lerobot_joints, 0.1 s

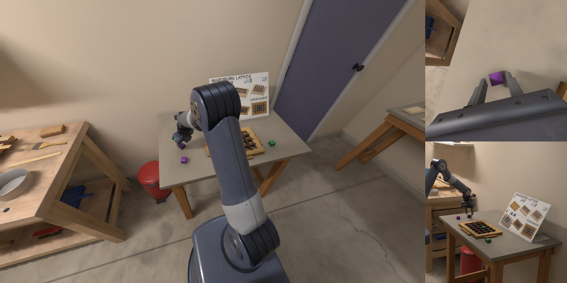R joints -12 43 82 13 37 -32, 598 142 45, 28 20 -94, 57 -82 0, 43. Torso joints 468. Base. Camera 17 131 653, 65 -20 -73, -29 -96 0
{"j1.pos": -11.6, "j2.pos": 42.6, "j3.pos": 82.2, "j4.pos": 12.9, "j5.pos": 37.1, "j6.pos": -32.1, "grip.pos": 39, "t1.pos": 468.4, "forward.pos": 0.0, "left.pos": 0.0, "turn_left.pos": 0.0}

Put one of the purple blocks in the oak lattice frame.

{"j1.pos": -11.7, "j2.pos": 44.1, "j3.pos": 82.1, "j4.pos": 13.3, "j5.pos": 35.8, "j6.pos": -32.4, "grip.pos": 39, "t1.pos": 468.4, "forward.pos": 0.0, "left.pos": 0.1, "turn_left.pos": 0.0}
